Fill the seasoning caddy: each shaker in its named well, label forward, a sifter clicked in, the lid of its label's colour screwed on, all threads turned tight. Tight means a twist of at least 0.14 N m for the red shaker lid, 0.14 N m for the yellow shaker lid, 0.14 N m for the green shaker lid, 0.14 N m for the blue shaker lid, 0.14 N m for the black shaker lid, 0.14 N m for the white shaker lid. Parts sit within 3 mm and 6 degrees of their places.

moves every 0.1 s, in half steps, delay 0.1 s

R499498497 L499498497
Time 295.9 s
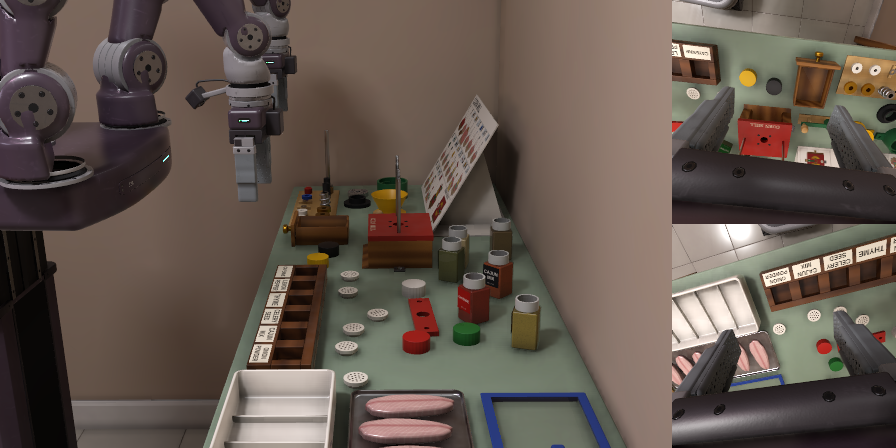C518 R467585563501600500512500599094e423476552 L466582705500600500511499599094e431478667

R499494497 L499492497
R496480499e498482499 L498478499e498482499
R496462499e498464499 L496460499e498464499
R496450499e498454499 L496450499e498452499
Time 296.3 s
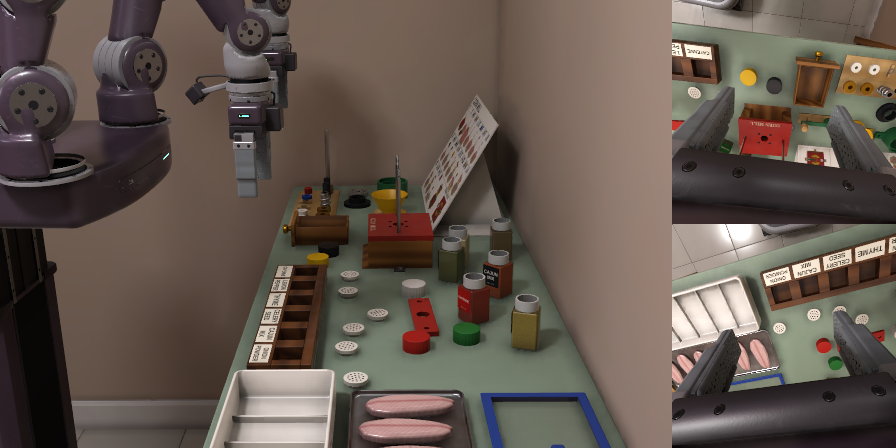C518 R467583563501600500512500599094e423474552 L466579705500600500511500599094e431477666

R497450497e498454499 L497450497e499454497
R499456497e500456500 L499454497e500456500
R499472497e508466501 L499470497e505464504
hold
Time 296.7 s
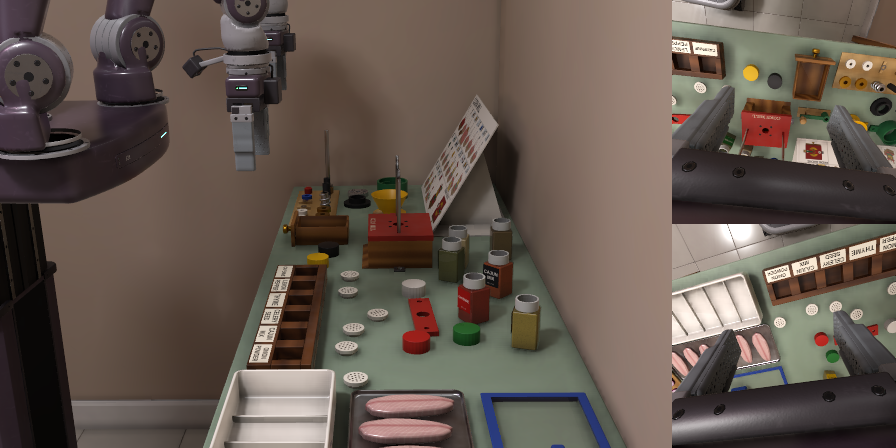C518 R467573563501600500512500599094e422465552 L466570705500600500511499599094e431467666

hold
hold
hold
hold
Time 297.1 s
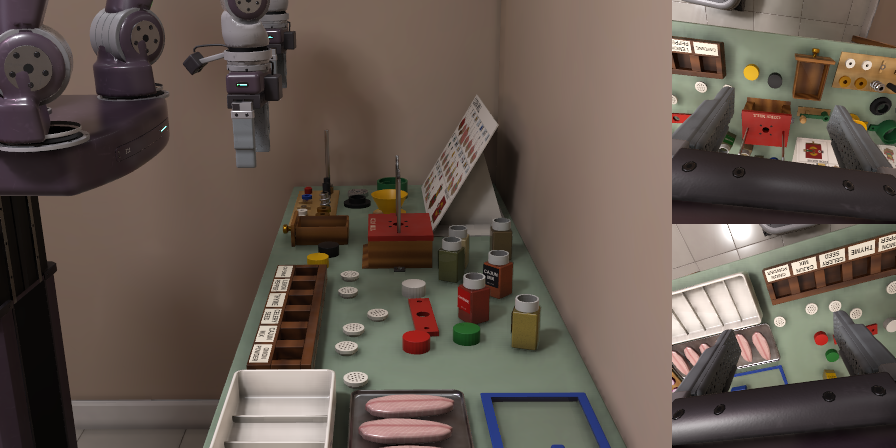C518 R467573563501600500512500599094e423463552 L466570705500600500511500599094e431465667

B500501500
B502507501
R498498499 B506516502
B510526503
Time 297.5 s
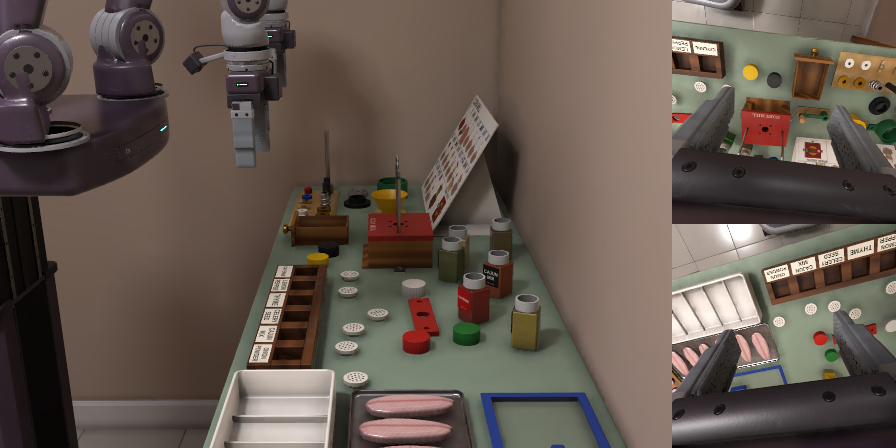C518 R468573564501600500512500599094e424463553 L466569706500600501511499599094e432465668

B513535504
B516543505
B518551506
B520557507
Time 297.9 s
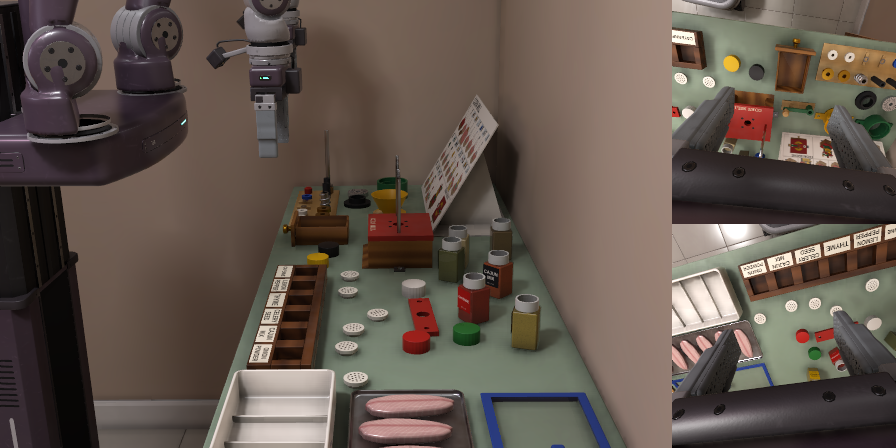C518 R476572580501600500510500599094e431463566 L472569722500600501510499600094e437465681

B522561508
B523565508
B524566508
B524567508
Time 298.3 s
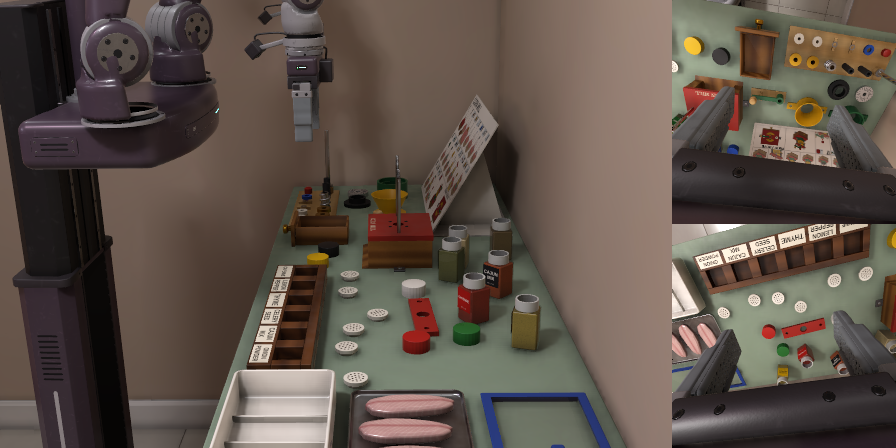C518 R488572607501600500508500600094e443463591 L482569749500600501508499600094e447465706

B524566508
B522564508
B521560508
B520555507
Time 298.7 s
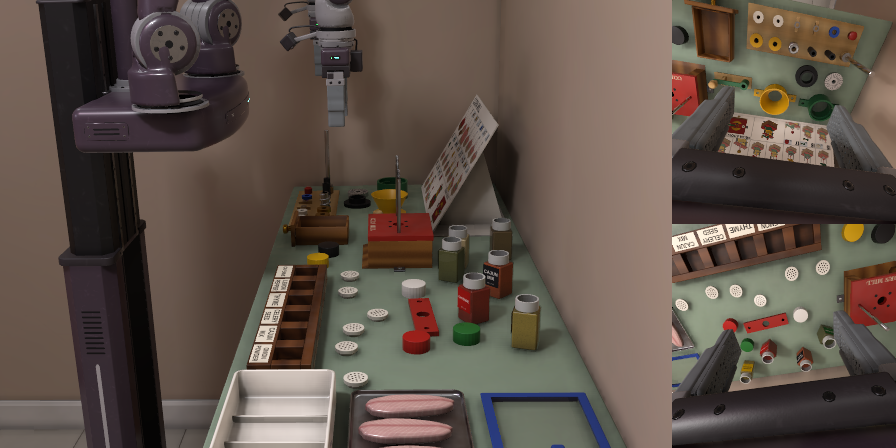C518 R501573636501600500506500600094e456463619 L491570777500600500505500600094e457465734

B518548506
B515541505
B511532504
B508523503
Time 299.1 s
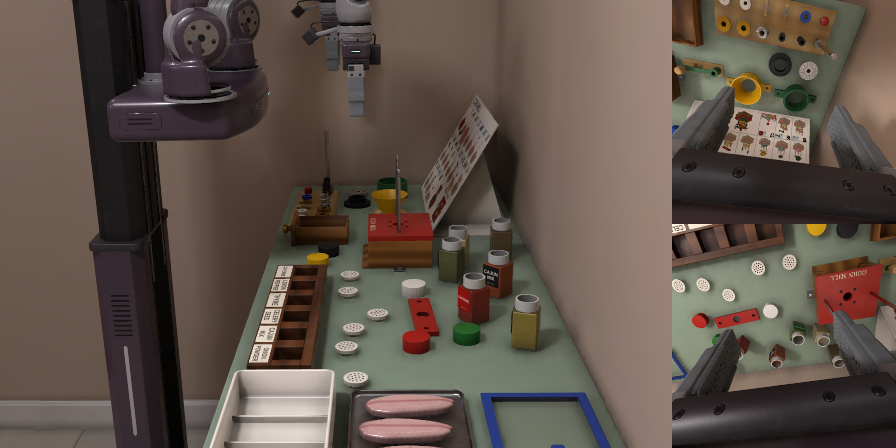C518 R509573656500600500504500600094e465463640 L497570798500600500504500600094e465465755

B505513502
hold
hold
hold
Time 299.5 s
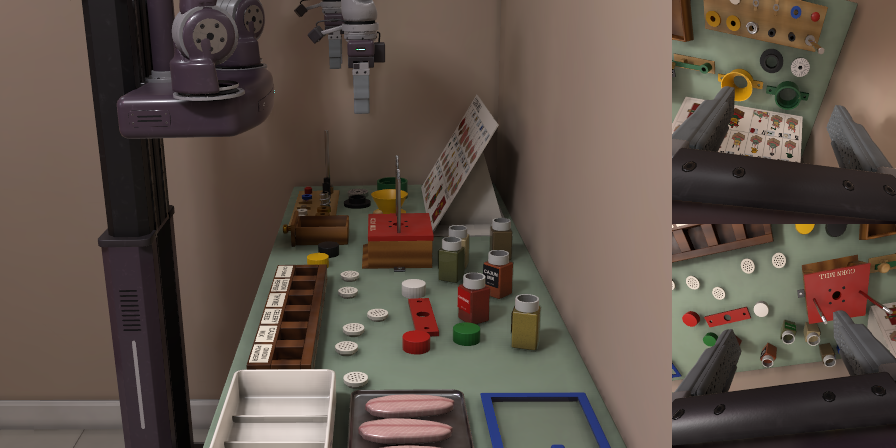C518 R511572661501600500504500600094e468463646 L498569802500600500503500600094e467465761

hold
hold
R507518505500502500500
R517538505499504502500
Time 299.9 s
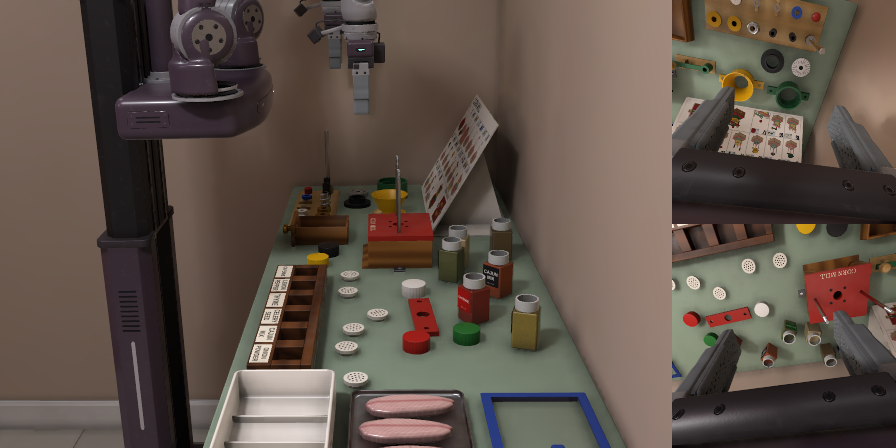C518 R511573661501600500504500600094e468463646 L498569802500600500503500600094e467465762

R535558505499506502500
R552568510500508500461
R571578515501512498500
R583582520501514498500 L499498497
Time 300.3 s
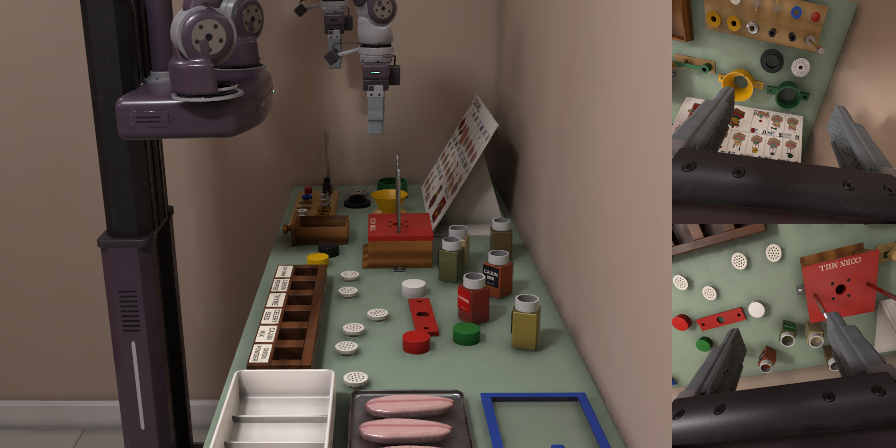C518 R520585663499600499509501600067e480470650 L498569802500600501503499600094e467465762

R588588522501514498500
R588592522501514498500
R591594521501514496500
R591592521501514496500
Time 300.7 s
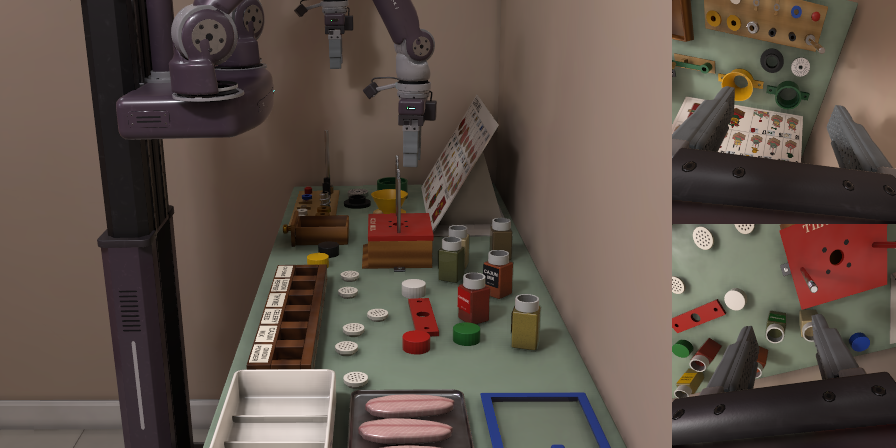C518 R539605668498600499519501598055e498488656 L498569802500600500503500600094e467465762

R584588520501514496500
R578586520501512496500
R564582517501510496500
R548574510501508496500
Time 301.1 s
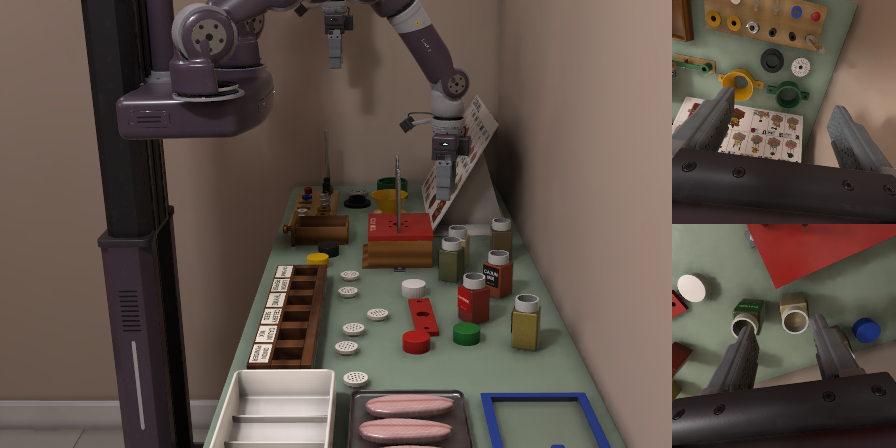C518 R556623673499600500528501596055e511512659 L498569802500600501503499600094e467465761

R526560504
R512548503
R504526501
hold
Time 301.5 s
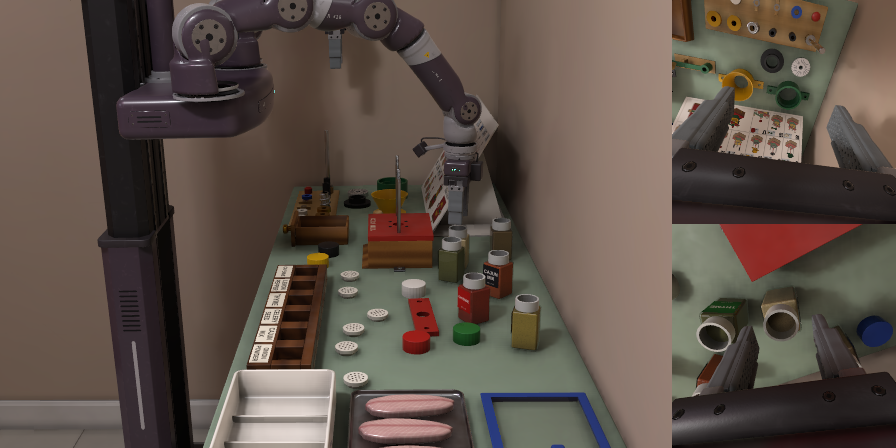C518 R561635674499600500531500595055e514528660 L498569802500600500503500600094e467465761

hold
hold
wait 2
R497496497
R498496495
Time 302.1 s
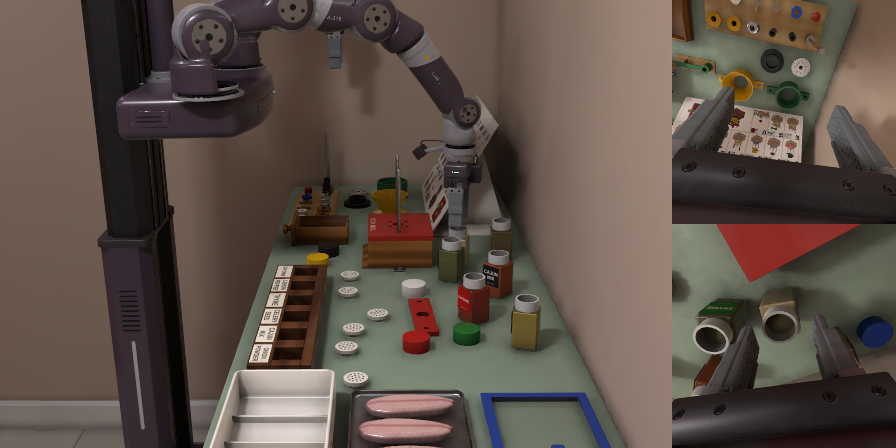C518 R561636674500600500530500595055e514529660 L498569802500600500503500600094e467465761

hold
hold
hold
R497516497500502500500
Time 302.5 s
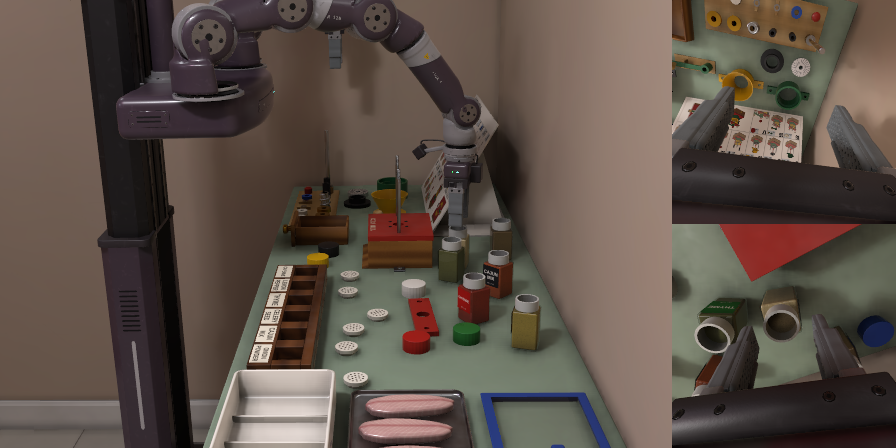C518 R561636674500600500530500595055e514529660 L498569802500600500503500600094e467465761

R496536494
R496552494
R498554495
R497542497
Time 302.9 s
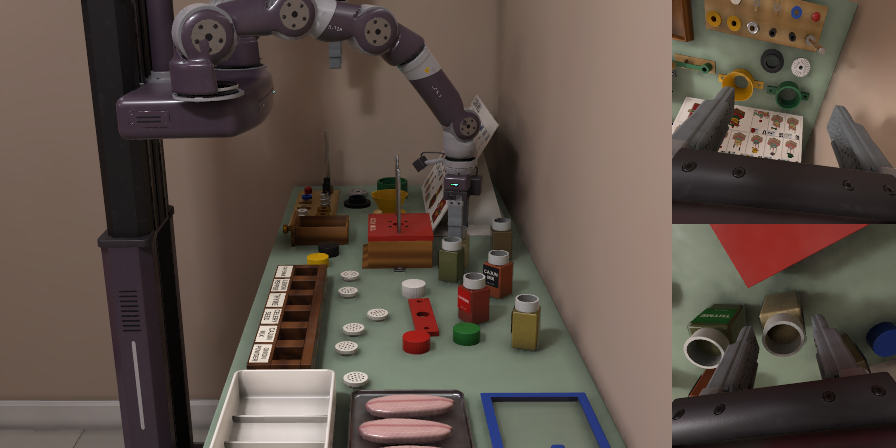C518 R561644673500600500531500595055e514535659 L498569802500600500503500600094e467465761

R498522499500500500481
R498508499
hold
hold
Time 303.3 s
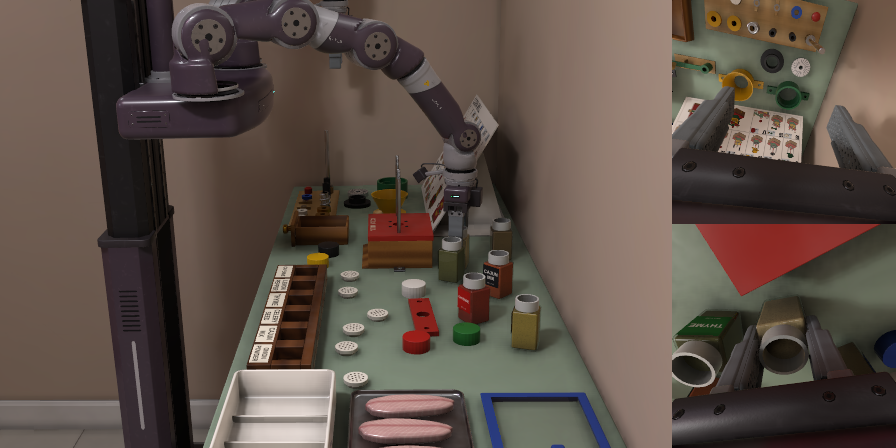C518 R561648673499600500531500595044e514542659 L498569802500600500503500600094e467465761

hold
hold
R496480499501500498490
R496456499
R499430497
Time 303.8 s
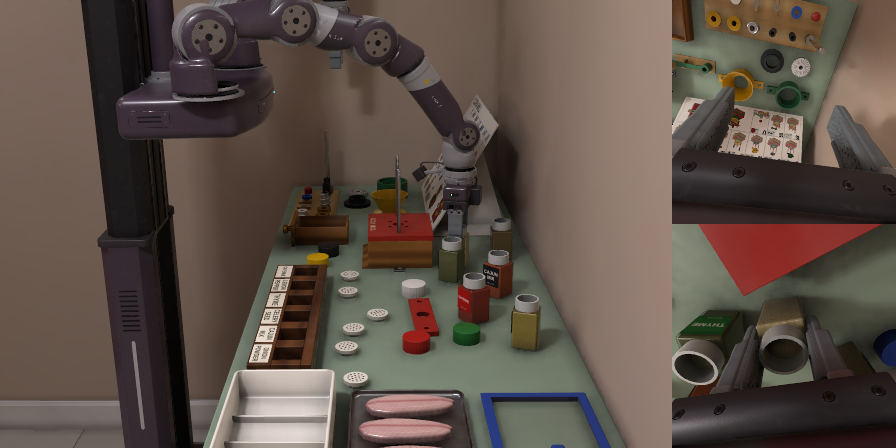C518 R561646673500600500531500595043e514540659 L498569802500600500503500600094e467465761

R497420497
R494418493499498502500
R489420485499494502500
R476430467499486502500
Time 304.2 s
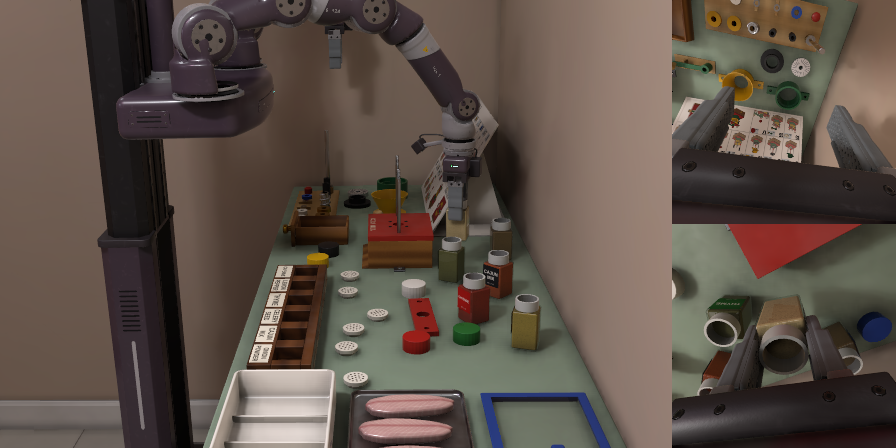C518 R560630672500600500530500595043e514525659 L498569802500600500503500600094e467465761

R460440448500478500500
R442456423500466500500
R430470406499458502500
R423484396499454502500
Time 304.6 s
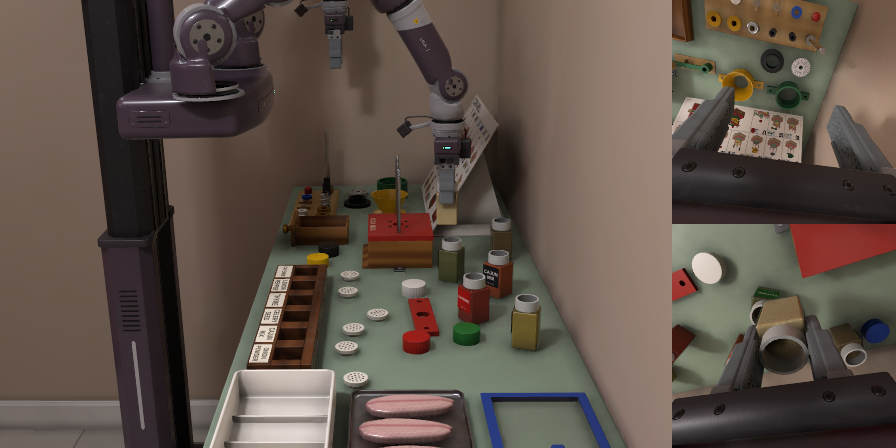C518 R552620660501600500512500599043e511509653 L498569802500600500503500600094e467465761

R419492395499452502500
R419500395499452502500
R419506395499450502500
R420510393499450502500
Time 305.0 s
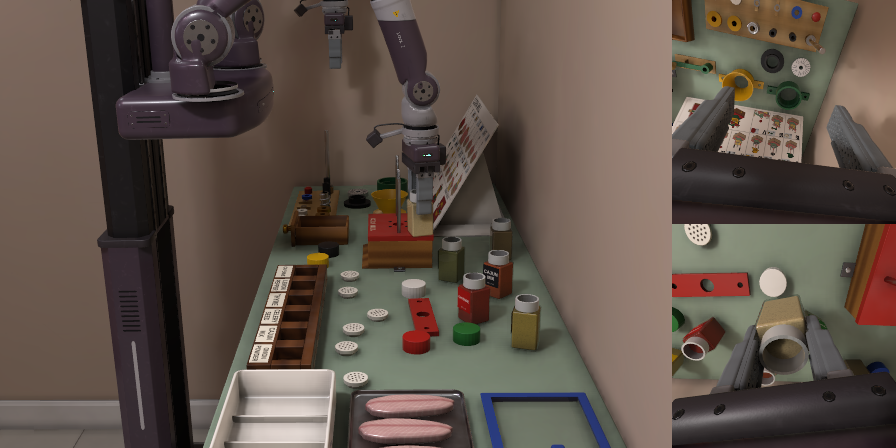C518 R536619639500600501477500597043e506500640 L498569802500600500503500600094e467465762

R420512393498452499500
R420514393498452499500
R419516395499452502500
R419518395499452502500
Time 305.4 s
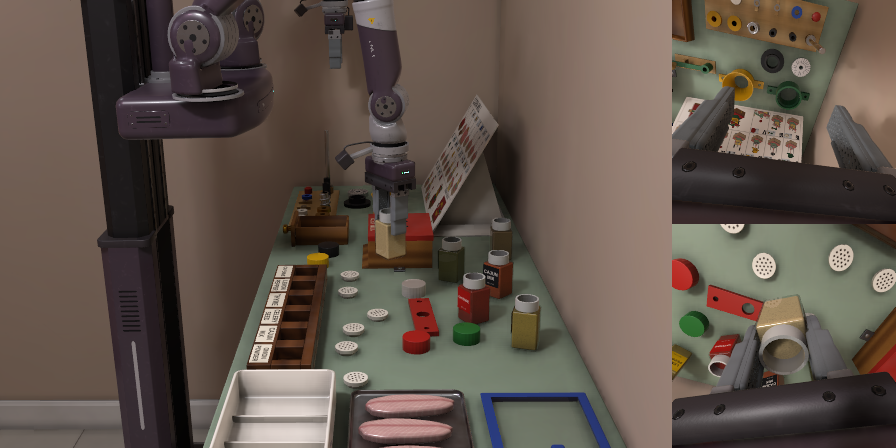C518 R520622617501600500445500584043e502498624 L498569802500600500503500600094e467465762

R421520396500452500500
R421520396500450500500
R421520396500450500500
R421520396500452500500
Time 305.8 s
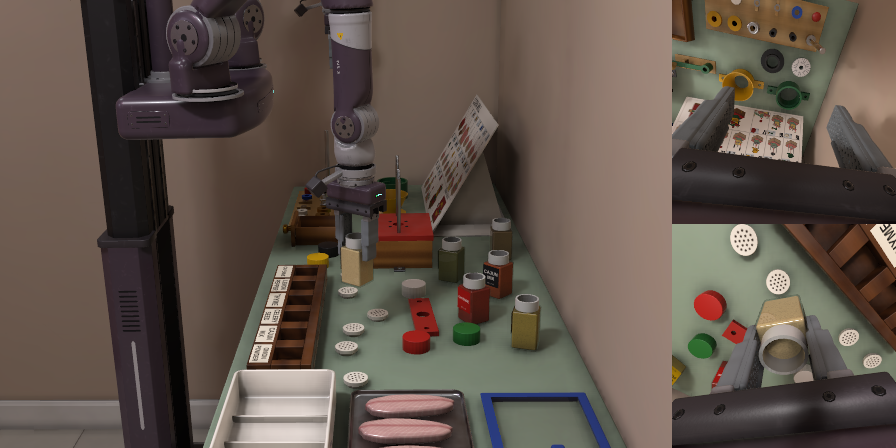C518 R504627595500600500420500560043e496500604 L498569802500600500503500600094e467465762

R424520393500452500500
R425518391500452500500
R428518394498452499500
R438518411498460499500
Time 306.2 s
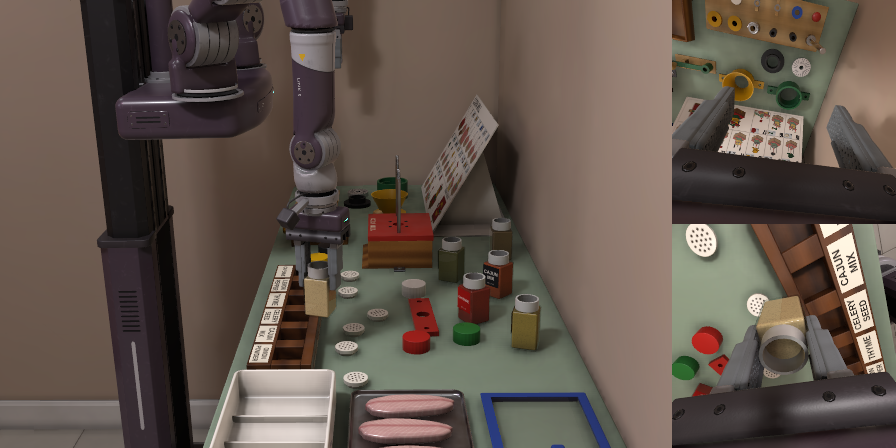C518 R488632574500600501404500529043e485505582 L498569802500600500503500600094e467465762

R450516424498468499500
R465514443499476502500
R475512460499482502500
R486508475
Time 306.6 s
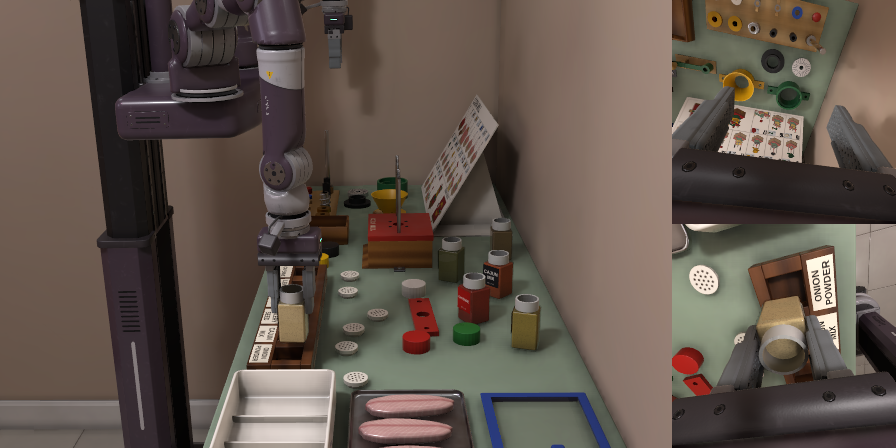C518 R478636560500600500400500508043e475509570 L498569802500600500503500600094e467465762

R494502489500496500500
hold
hold
hold
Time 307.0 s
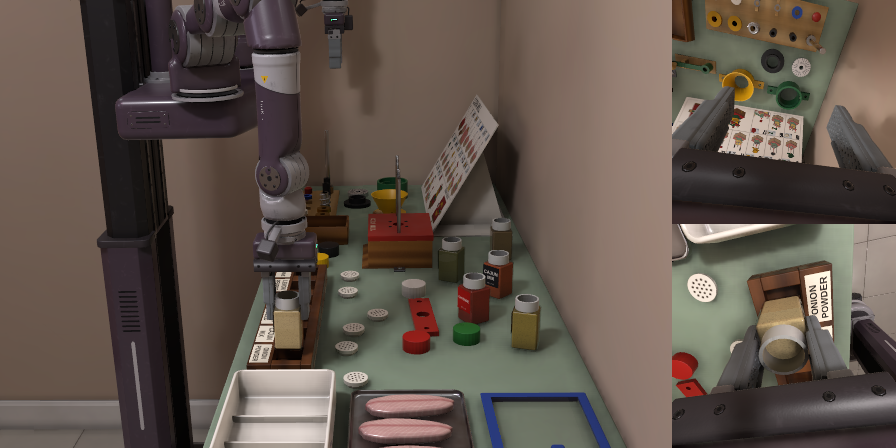C518 R477636558499600499400499505043e473510568 L498569802500600501503499600094e467465762

hold
R495504496
R494508493501498498500
R496508494
R499506497
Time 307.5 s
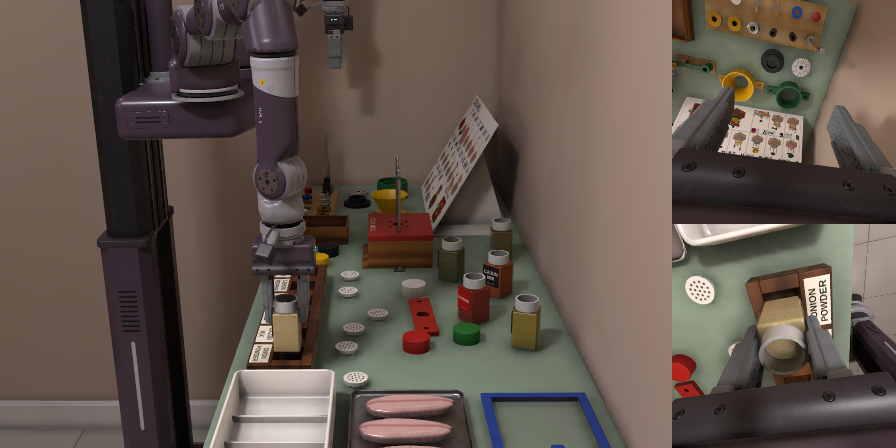C518 R476638557500600499400500504043e473512567 L498569802500600501503499600094e467465762

R498508499
R500514500
R500522500
R500526500
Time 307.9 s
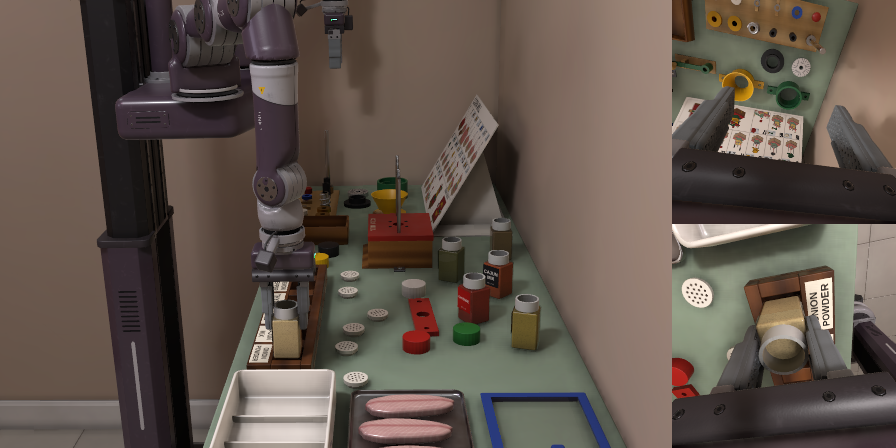C518 R476641557500600500400500504043e472514566 L498569802500600501503499600094e467465762

R498522499
R497514501
R499506502
R500502500
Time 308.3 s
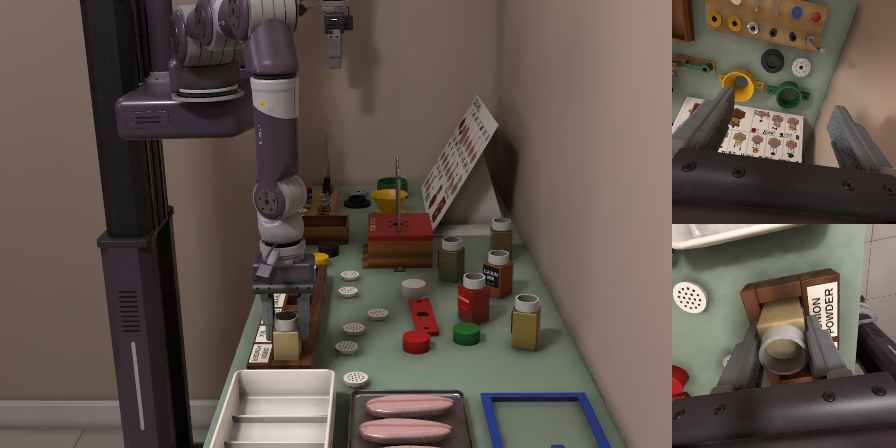C518 R476645557500600500400500504043e473519565 L498569802500600501503499600094e467465762

hold
hold
R500502500500500500513
hold
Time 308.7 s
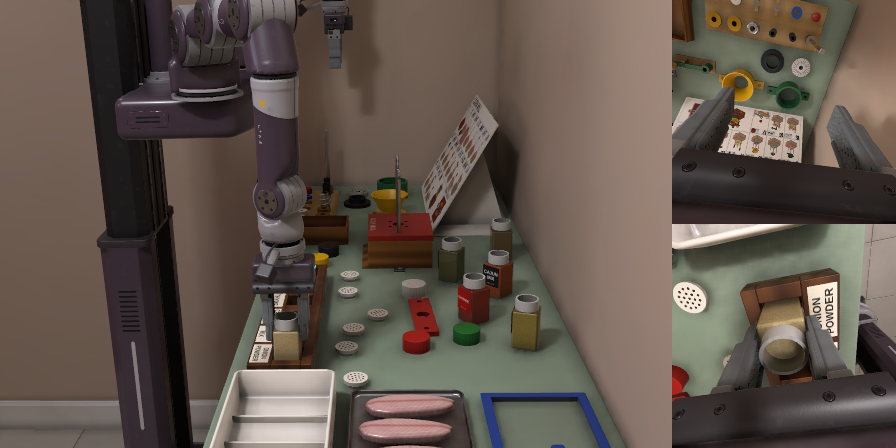C518 R476645557500600500400500504043e473519565 L498569802500600500503499600094e467465762

hold
hold
R497494501
R497478501
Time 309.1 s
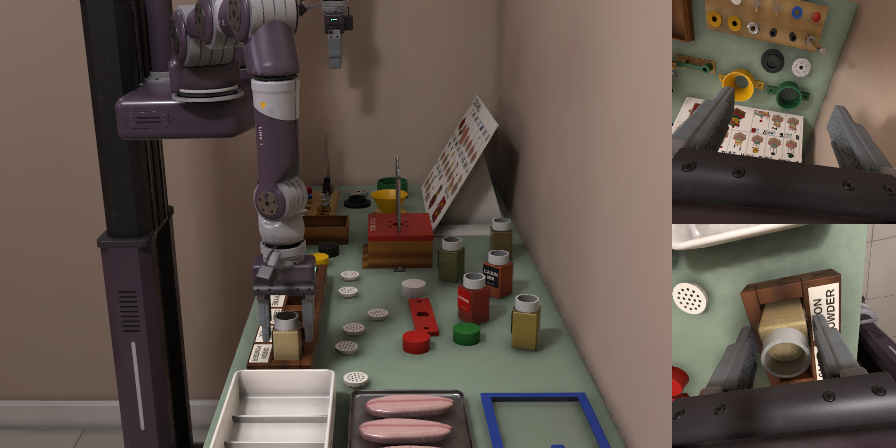C518 R476645557500600500400500504056e473519565 L498569802500600501503499600094e467465762

R499460502
R499452502
R497454501
R499458502
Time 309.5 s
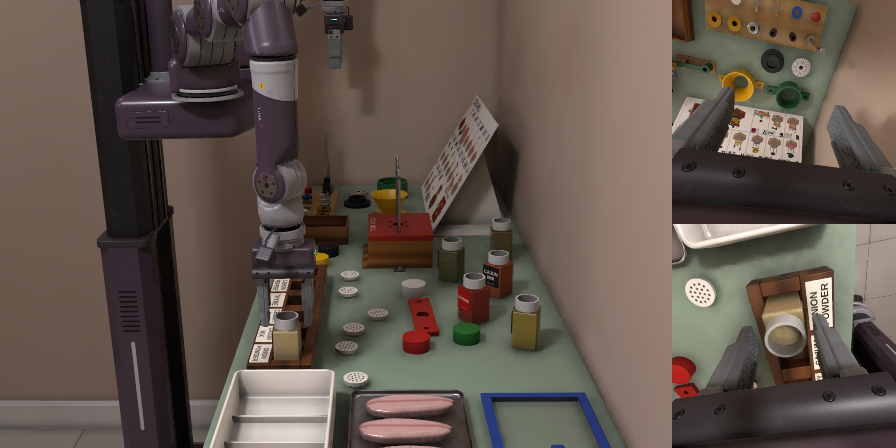C518 R476638557500600499400500504056e472513566 L498569802500600501503499600094e467465762

R505458504502502501500
R512462509503506499500
R529470520503512499500
R550480531504518500500
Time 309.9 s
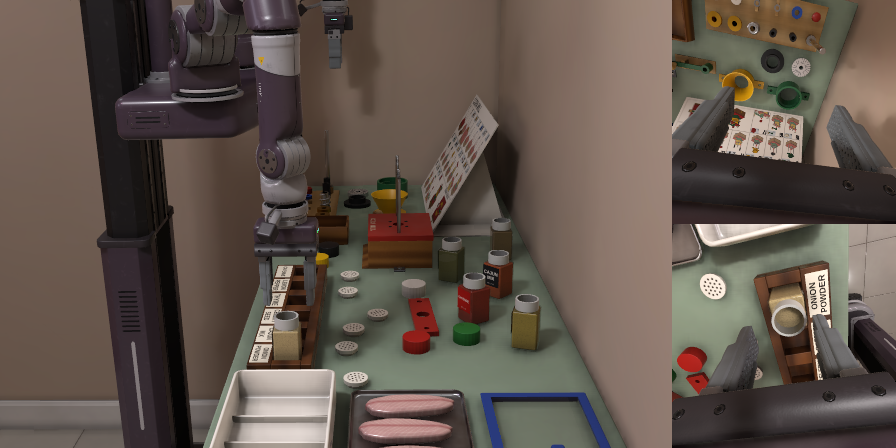C518 R478629558500600498400500507056e473504569 L498569802500600501503499600094e467465762

R574490542503526499500
R589496552503532499508
R598502558500536500500
R602504558500538500500
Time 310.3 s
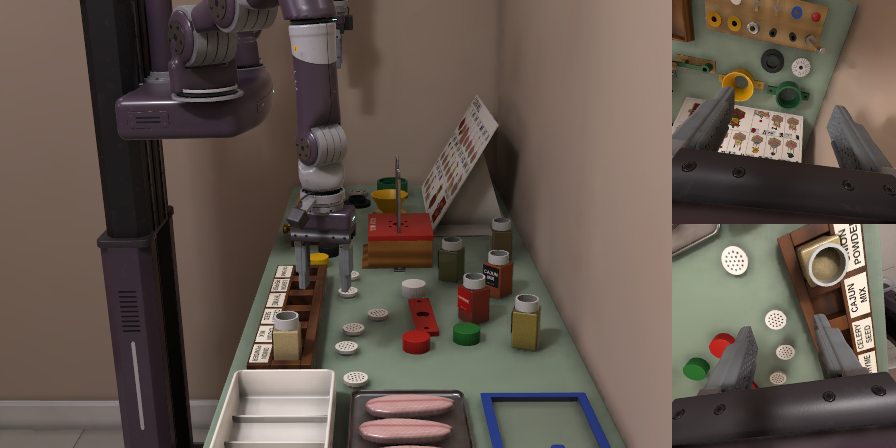C518 R495627567500600500404500527064e484502577 L498569802500600501503499600094e467465762

R602508558500540500500
R603510560501540498500
R603512560501538498500
R602512558501538498500
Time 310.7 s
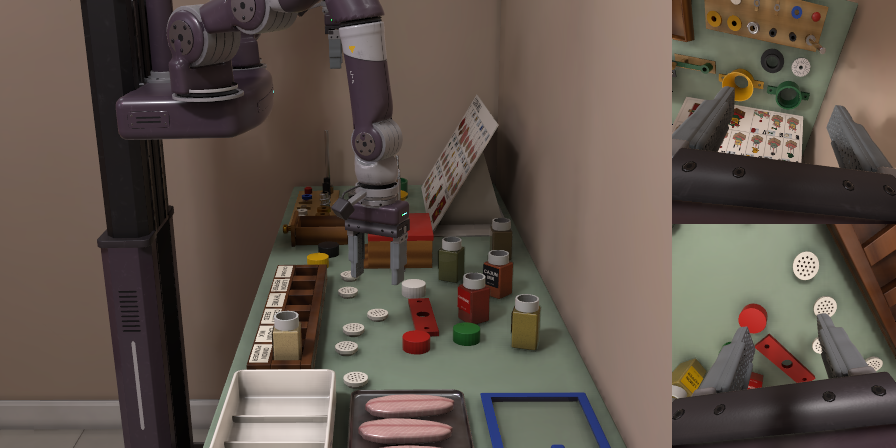C518 R516629580500600500415500552064e499505590 L498569802500600501503499600094e467465762

R602512558500538500500
R602514558500538500500
R605514556499538497500
R603514556499538497500
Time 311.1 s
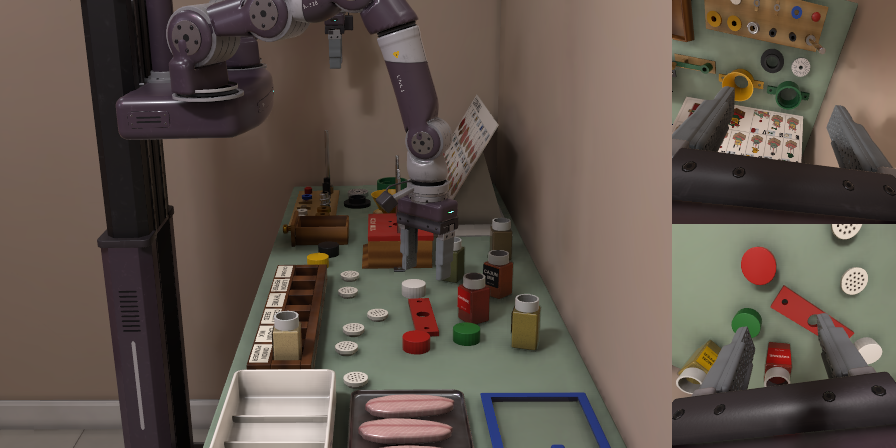C518 R538632592499600500432500574064e509512604 L498569802500600501503499600094e467465762

R590512551501534498500
R574512540501528498500
R552510527501520498500
R530508516501512498500
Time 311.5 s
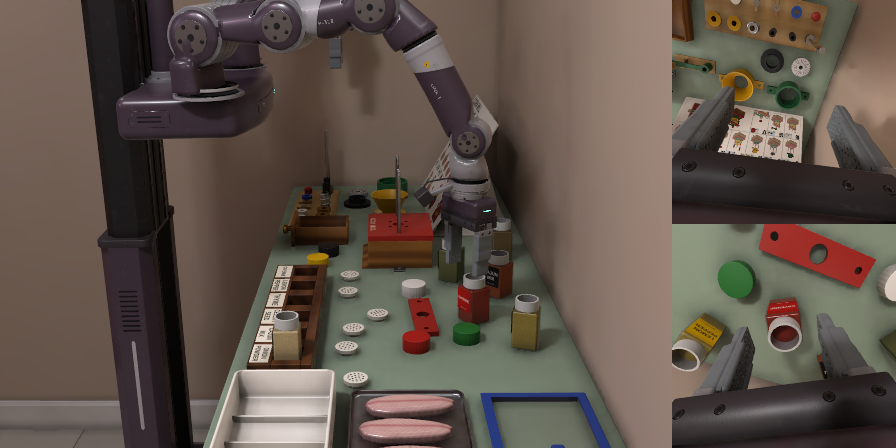C518 R556635602499600500451500587064e515521614 L498569802500600501503499600094e467465762

R513504505501506498500
R502500501
hold
hold
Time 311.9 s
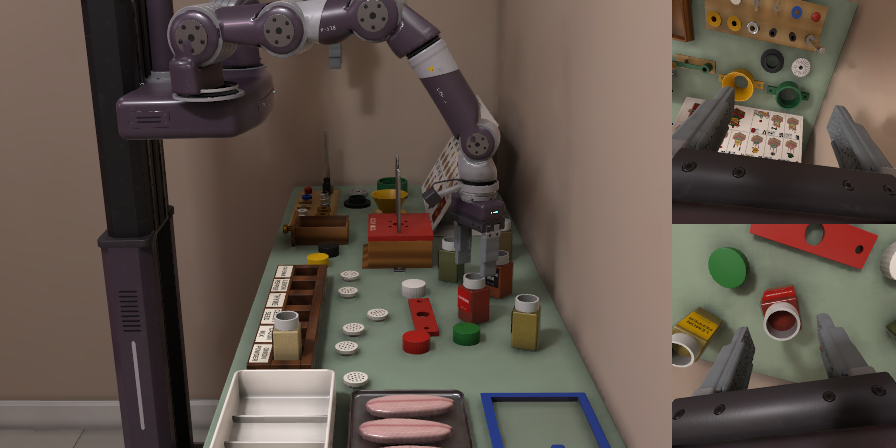C518 R559635604500600500454500589064e516525616 L498569802500600501503499600094e467465762

R497518497
R496538494
R496554494500502500500
R497554497
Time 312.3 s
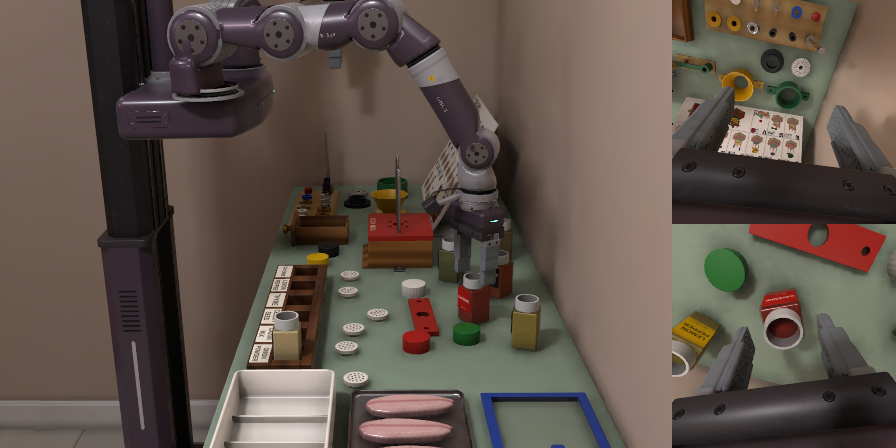C518 R559641603500600500454500589064e517528615 L498569802500600500503500600094e467465762

R496542499
R498524499499500497472
R498508499
hold
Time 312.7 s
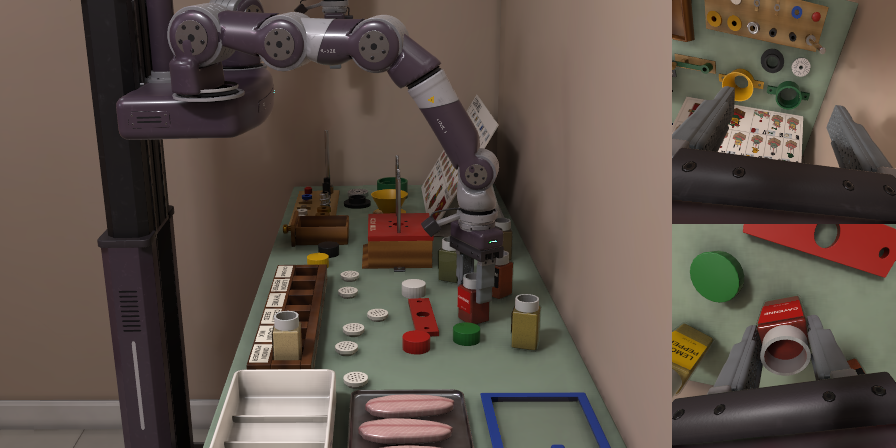C518 R559648603500600500455500589043e517537615 L498569802500600500503499600094e467465762

hold
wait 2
R498482499500500500490
R496460500
R490442504500502500500
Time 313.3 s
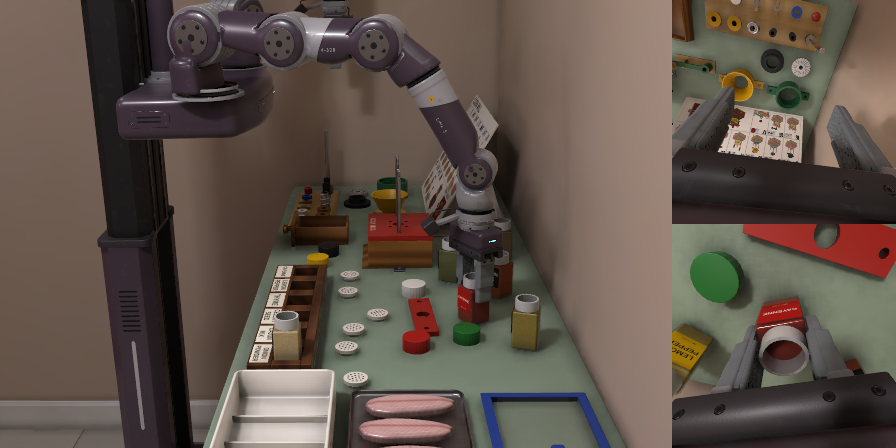C518 R558648603500600499455501589043e517536615 L498569802500600500503500600094e467465762

R475436514502504501500
R453440527502508501500
R431446539499512502500
R411458551499516502500
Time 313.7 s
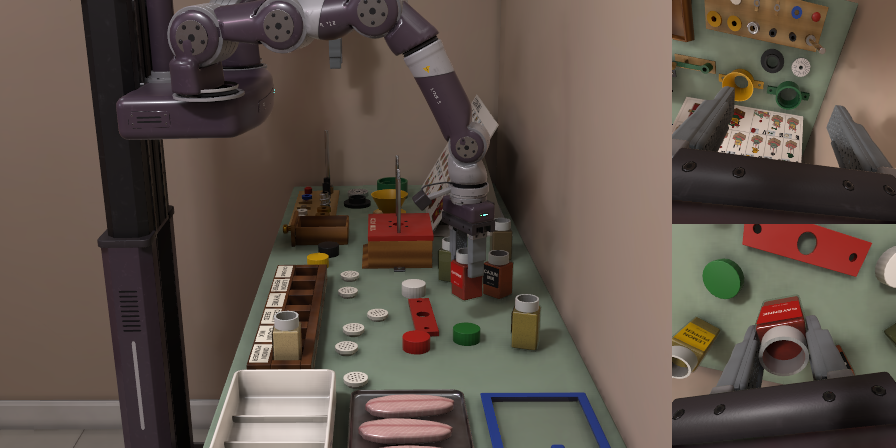C518 R554636606501600500458501591043e516521616 L498569802500600501503499600094e467465762

R395470559501520503500
R387482563501522503500
R386490565501520503500
R385496567501520503500
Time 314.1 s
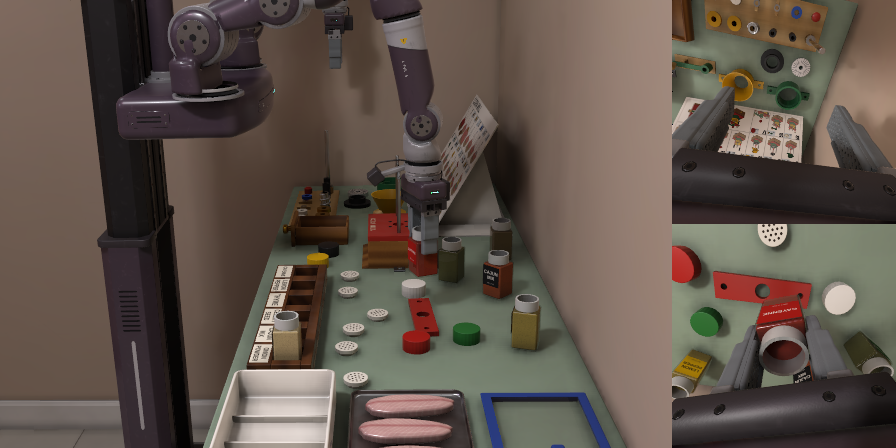C518 R534629617501600499470501595043e513506622 L498569802500600500503500600094e467465762

R387502563499520502500
R386508560499522502500
R385510562500522500500
R387512563502520501500
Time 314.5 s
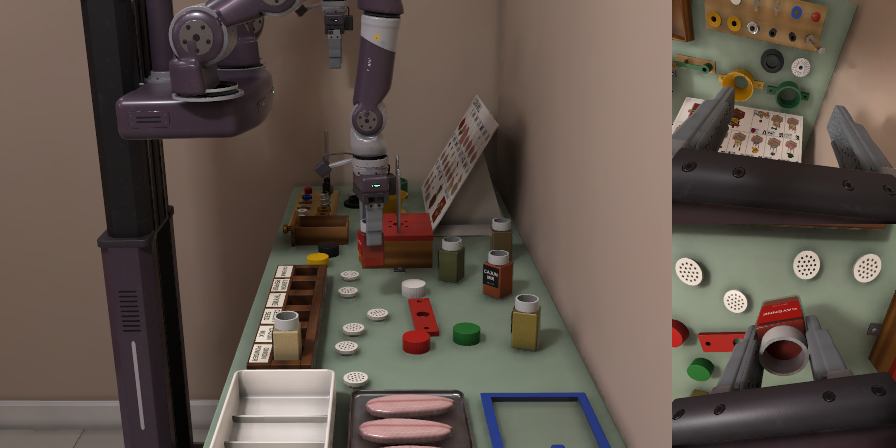C518 R511630631500600499485501599043e513504631 L498569802500600501503499600094e467465762

R392516561502520501500
R404520552502518501500
R416522544502514501500
R441520530502510501500
